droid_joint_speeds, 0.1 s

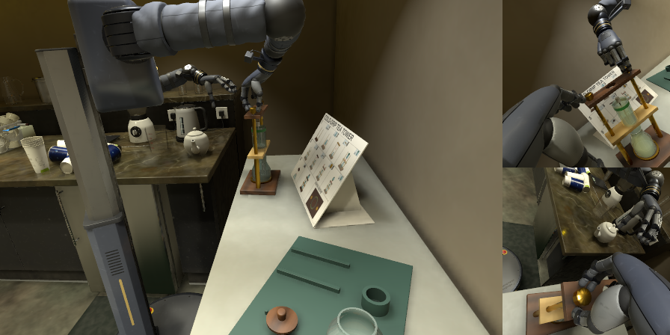R joints 93 32 -102 102 119 -55 -53, 433 -18 1186, 0 -2 -100, -36 93 -2, 31, tips 15 23 125, 24 70 125, 7 70 125, -10 40 66, -21 39 59. L joints -17 48 20 120 108 -59 -47, 405 256 1191, 20 -52 -83, -53 65 -54, 96, tips 15 12 123, 21 -106 124, 4 -106 125, -13 -107 122, -28 -104 102. Torso joints 926. Camera 27 -992 1383, 34 86 -37, 92 -39 -7

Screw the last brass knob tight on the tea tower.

[-0.10, -0.60, 0.16, -0.80, 0.41, -1.35, -1.85, 0.68, 0.000, 0.000, 0.000, 0.000, 0.000, 0.000, 0.000, 0.000, 0.000, 0.000, 0.000, 0.000, 0.000, 0.000, 0.000, 0.00, 0.02, 0.04, 0.04, 0.01, 0.00, 0.05, 0.00, 0.000, 0.000, 0.000, 0.000, 0.000, 0.000, 0.000, 0.000, 0.000, 0.000, 0.000, 0.000, 0.000, 0.000, 0.000, -0.017]
